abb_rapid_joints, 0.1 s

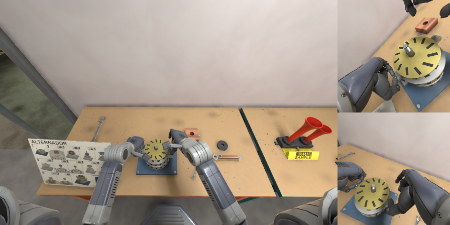R joints -14 -4 -13 110 0 -59 33, 419 -1 197, 5 40 -91, 100 1 6, 33, tips 16 14 110, 15 80 110, 7 43 74, -10 40 66, -21 39 59. L joints -11 -9 6 103 7 -59 -10, 420 155 117, 0 0 -100, -97 23 0, 1, tips 20 -35 106, 18 -57 109, 6 -45 63, -10 -43 56, -22 -41 51. Torso joints 803. Base. Head 0 50. Camera 110 1 810, 64 0 -77, 0 -100 0
T_ROB_R: MoveAbsJ [-13.5,-4.5,-13.1,109.7,-0.4,-59.3,33.1], vmax, fine, tool0;
T_ROB_R: g_MoveTo 33.2;
T_ROB_R: Set_thumb [15.6,13.6,109.5];
T_ROB_R: Set_index [15.2,80.1,110.2];
T_ROB_R: Set_middle [6.5,43.3,74.0];
T_ROB_R: Set_ring [-9.6,40.4,65.9];
T_ROB_R: Set_little [-21.5,39.0,59.4];
T_ROB_L: MoveAbsJ [-11.1,-8.6,6.4,103.4,7.0,-58.5,-10.3], vmax, fine, tool0;
T_ROB_L: g_MoveTo 1.5;
T_ROB_L: Set_thumb [20.4,-34.5,106.4];
T_ROB_L: Set_index [18.4,-56.9,108.7];
T_ROB_L: Set_middle [6.3,-45.1,62.9];
T_ROB_L: Set_ring [-10.0,-42.9,55.5];
T_ROB_L: Set_little [-21.8,-41.4,50.7];
Set_torso [802.8];
Set_base [0.0,0.0,0.0];
Set_head [0.1,49.9];

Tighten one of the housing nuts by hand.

T_ROB_R: MoveAbsJ [-13.5,-4.5,-13.1,109.8,-0.5,-59.3,33.1], vmax, fine, tool0;
T_ROB_R: Set_thumb [16.3,13.1,109.3];
T_ROB_R: Set_index [14.9,80.0,110.2];
T_ROB_R: Set_middle [6.6,43.3,74.1];
T_ROB_R: Set_ring [-9.6,40.4,66.1];
T_ROB_R: Set_little [-21.2,39.0,59.8];
T_ROB_L: MoveAbsJ [-11.1,-8.7,6.5,103.4,7.0,-58.5,-10.3], vmax, fine, tool0;
T_ROB_L: g_MoveTo 7.8;
T_ROB_L: Set_thumb [20.4,-30.5,106.4];
T_ROB_L: Set_index [17.4,-63.9,107.7];
T_ROB_L: Set_middle [6.3,-44.1,64.9];
T_ROB_L: Set_ring [-10.0,-41.9,57.5];
T_ROB_L: Set_little [-21.8,-40.4,51.7];
Set_base [0.1,0.0,0.0];
